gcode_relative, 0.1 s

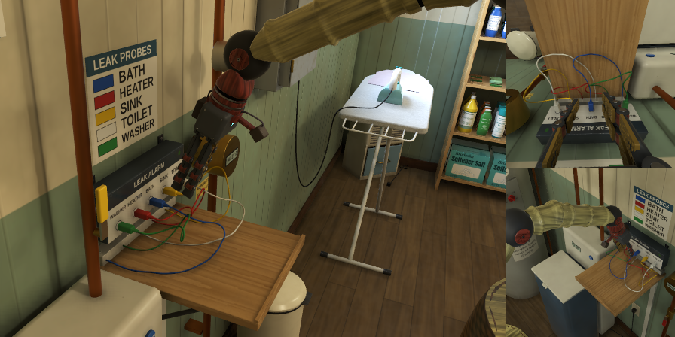R 750 -88 163, 36 -4 -93, 12 99 0, 49. Camera 456 694 589, 19 -88 -43, -97 -25 7

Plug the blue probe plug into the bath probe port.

G91 G1 X-17.9 Y1.6 Z2.2 A-0.1 B0.3 C0.0 S88.8
